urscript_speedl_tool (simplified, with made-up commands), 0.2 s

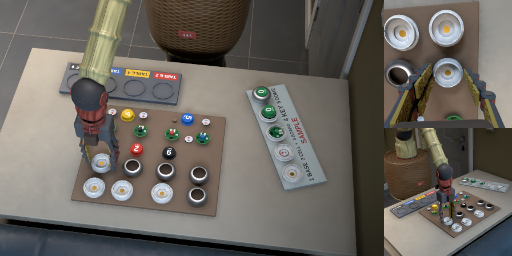R -219 1385 916, 0 100 1, -99 0 15, 58. Base. Camera 1426, 2 80 59, 100 -2 0

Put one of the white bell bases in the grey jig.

speedl(in_tool([0.000, 0.000, 0.000, 0.00, 0.00, 0.00]), a=5)
rq_move(177)
set_base([0.000, 0.000, 0.00])
